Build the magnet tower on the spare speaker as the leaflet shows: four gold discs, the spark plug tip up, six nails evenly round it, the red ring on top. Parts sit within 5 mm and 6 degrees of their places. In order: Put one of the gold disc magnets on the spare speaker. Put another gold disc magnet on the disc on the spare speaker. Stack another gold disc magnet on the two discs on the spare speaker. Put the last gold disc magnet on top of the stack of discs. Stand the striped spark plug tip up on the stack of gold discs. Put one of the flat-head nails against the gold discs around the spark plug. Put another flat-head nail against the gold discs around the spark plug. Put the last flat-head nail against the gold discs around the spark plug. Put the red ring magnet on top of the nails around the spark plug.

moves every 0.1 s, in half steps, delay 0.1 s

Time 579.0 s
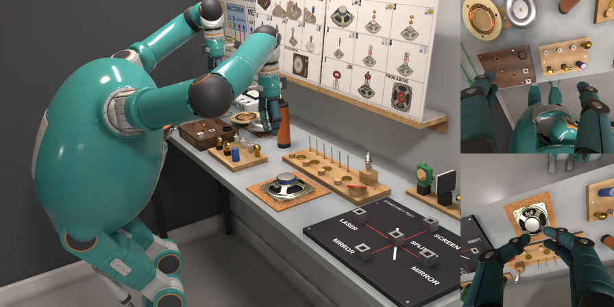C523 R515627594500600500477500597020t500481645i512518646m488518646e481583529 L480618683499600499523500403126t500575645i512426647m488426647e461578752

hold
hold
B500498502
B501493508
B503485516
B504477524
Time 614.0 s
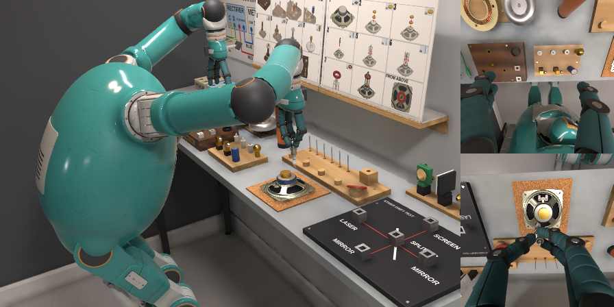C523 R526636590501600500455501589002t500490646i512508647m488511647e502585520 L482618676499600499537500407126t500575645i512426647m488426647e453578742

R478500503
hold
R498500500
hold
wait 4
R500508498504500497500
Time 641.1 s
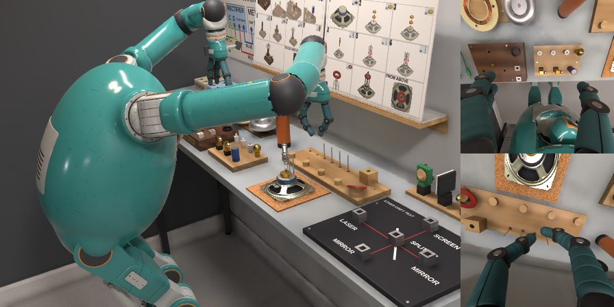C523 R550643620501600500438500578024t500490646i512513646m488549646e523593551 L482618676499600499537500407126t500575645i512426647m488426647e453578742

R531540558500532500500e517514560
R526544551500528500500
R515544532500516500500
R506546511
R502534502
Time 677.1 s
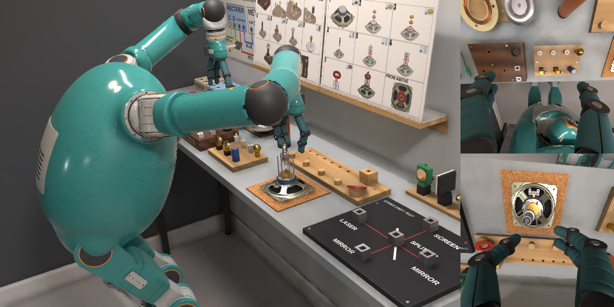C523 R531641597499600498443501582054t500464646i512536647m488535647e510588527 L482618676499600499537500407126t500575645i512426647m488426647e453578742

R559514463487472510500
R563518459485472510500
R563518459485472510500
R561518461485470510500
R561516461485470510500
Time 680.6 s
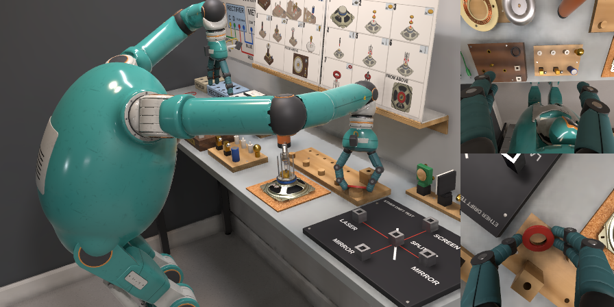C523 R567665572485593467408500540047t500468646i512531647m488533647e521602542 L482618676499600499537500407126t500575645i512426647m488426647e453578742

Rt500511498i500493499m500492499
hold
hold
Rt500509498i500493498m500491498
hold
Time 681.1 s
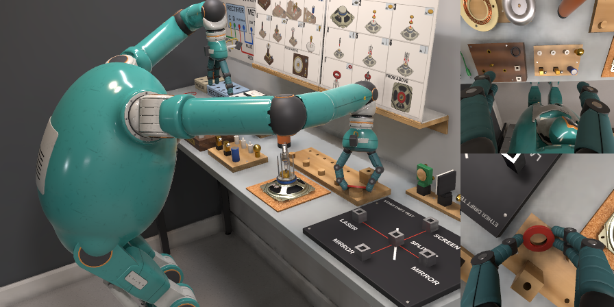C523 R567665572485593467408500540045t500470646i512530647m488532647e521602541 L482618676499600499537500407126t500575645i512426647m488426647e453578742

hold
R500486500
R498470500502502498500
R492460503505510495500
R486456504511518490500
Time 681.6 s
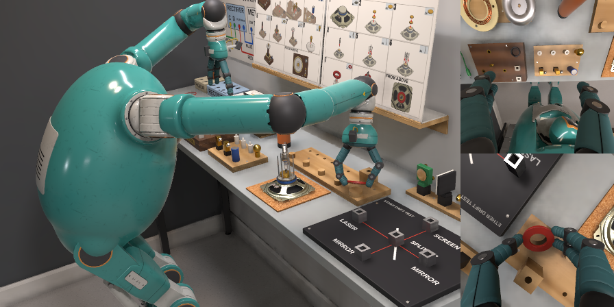C523 R566659573486594469410501543044t500469646i512530646m488532647e520600540 L482618676499600499537500407126t500575645i512426647m488426647e453578742

R482452505512522488500
R480450505514524488500
R481450507514524488500e477470467
R483454507513524490500
R486466504511518492500
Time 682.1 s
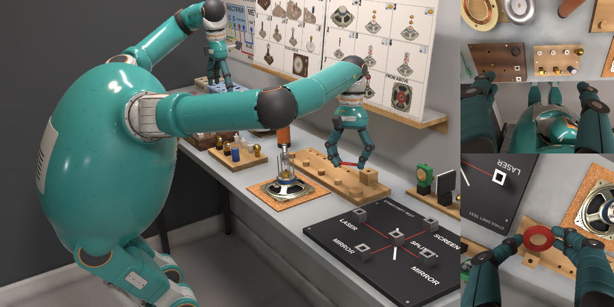C523 R561646575492598484422504562044t500469646i512530646m488532647e514592531 L482618676499600499537500407126t500575645i512426647m488426647e453578742

R490480501507512495500
hold
hold
hold
R500500500
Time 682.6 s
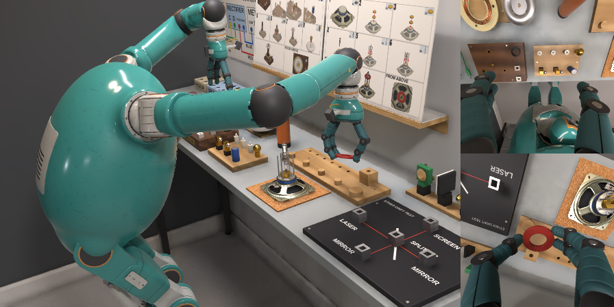C523 R560643575494599487425504566044t500469646i512530646m488532647e512591529 L482618676499600499537500407126t500575645i512426647m488426647e453578742

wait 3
R487490506502504498500
R469480512505508495500
R448470520509514491500
R431464526510520488500
R419460530512524486500
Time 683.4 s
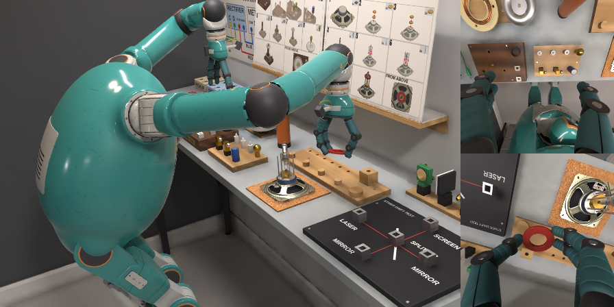C523 R552639578499600492431505572044t500469646i512530646m488532647e507588523 L482618676499600499537500407126t500575645i512426647m488426647e453578742

R414458533514524486500
R410462535514524488500
R412472533514524488500
R423490529512520488500
R441510523511516492500
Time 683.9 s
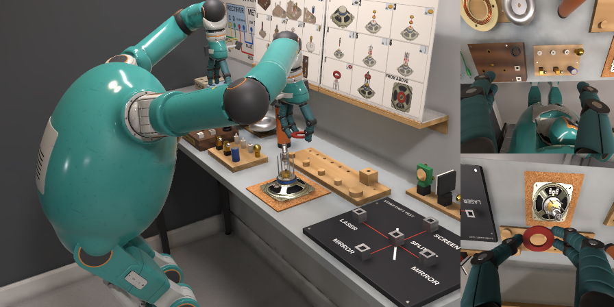C523 R528630588513599503450503586044t500469646i512530646m488532647e497583516 L482618676499600499537500407126t500575645i512426647m488426647e453578742

R466520513506510497500
R488520504502504500500
R498514500
R500504500
hold
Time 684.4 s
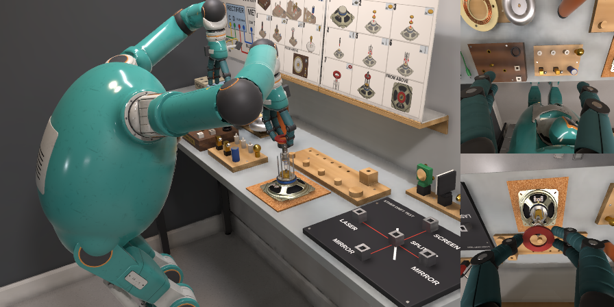C523 R522634590516599506455502589044t500469646i512530646m488532647e496583514 L482618676499600499537500407126t500575645i512426647m488426647e453578742

hold
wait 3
R500510500
R500522500502500500500
R500534498
R498538498
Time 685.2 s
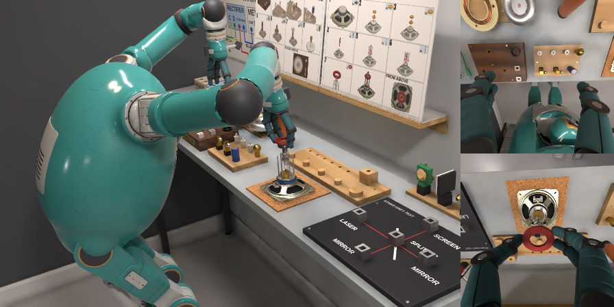C523 R522637590516599507455501589044t500469646i512530646m488532647e496584514 L482618676499600499537500407126t500575645i512426647m488426647e453578742

R498532500
R500524500
R500518500
R500512500
hold
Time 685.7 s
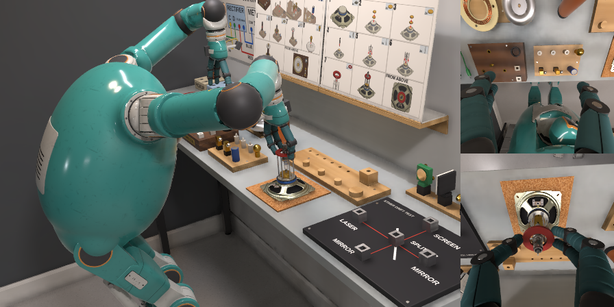C523 R522644590516599507455501589044t500469646i512530646m488532647e496585514 L482618676499600499537500407126t500575645i512426647m488426647e453578742

hold
R500500500
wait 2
Rt500505499i500497499m500496499
Rt500501500i500499500m500499500
Rt500498500i500501500m500501500
Rt500497500i500503500m500503500
Rt500496500i500504500m500504500
Rt500492500i500508500m500508500
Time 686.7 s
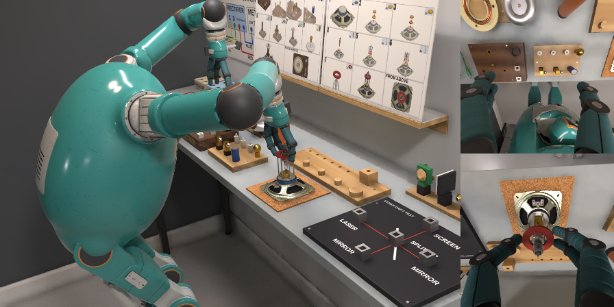C523 R522645590516599507455501589050t500466646i512533646m488535647e496585514 L482618676499600499537500407126t500575645i512426647m488426647e453578742

Rt500485500i500515500m500515500
Rm500511500
hold
hold
Rm500501500
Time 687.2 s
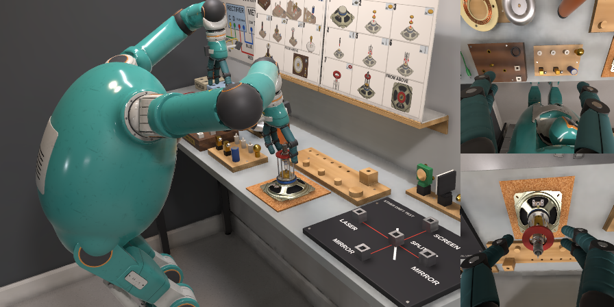C523 R522645590516599507455501589079t500451646i512547646m488547647e496585514 L482618676499600499537500407126t500575645i512426647m488426647e453578742

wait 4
R500498500
R500494500
R500492500
R500484500
R500470500
R500452500
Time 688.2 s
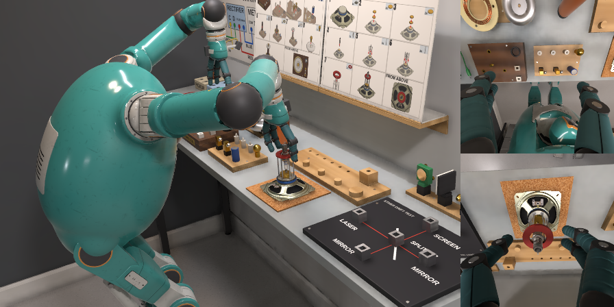C523 R522642590516599507455501589079t500451646i512547646m488547647e496584514 L482618676499600499537500407126t500575645i512426647m488426647e453578742

R500436500
R505424503
R511418506e512484516
R520422509
R528434514
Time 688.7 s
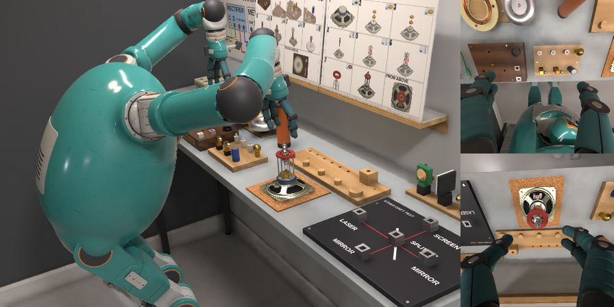C523 R523622591516599507455501589079t500451646i512547646m488547647e498581517 L482618676499600499537500407126t500575645i512426647m488426647e453578742

R528452514
R520468511
R511484506
R504494501
hold
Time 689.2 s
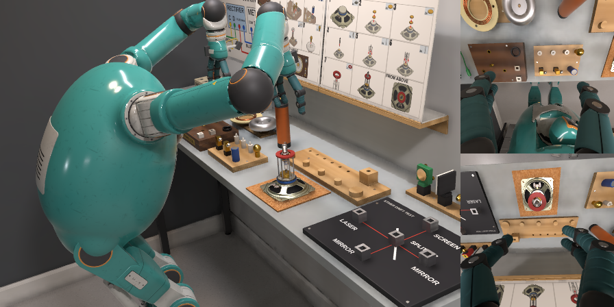C523 R529612594515599507455501589079t500451646i512548646m488547647e503580522 L482618676499600499537500407126t500575645i512426647m488426647e453578742

hold
hold
hold
hold
hold
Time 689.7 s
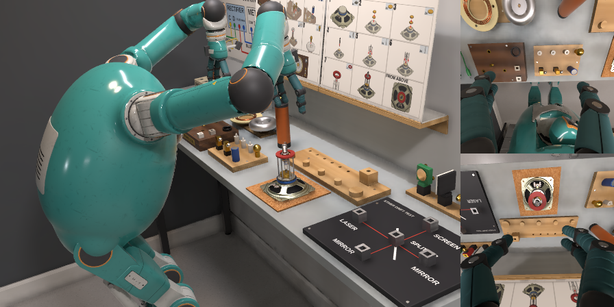C523 R529612594515599507455501589079t500451646i512548646m488547647e502580522 L482618676499600499537500407126t500575645i512426647m488426647e453578742

hold
hold
hold
hold
hold
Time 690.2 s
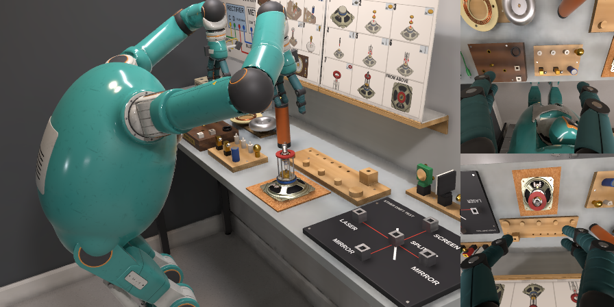C523 R529612594515599507455501589079t500451646i512548646m488547647e502580522 L482618676499600499537500407126t500575645i512426647m488426647e453578742

done
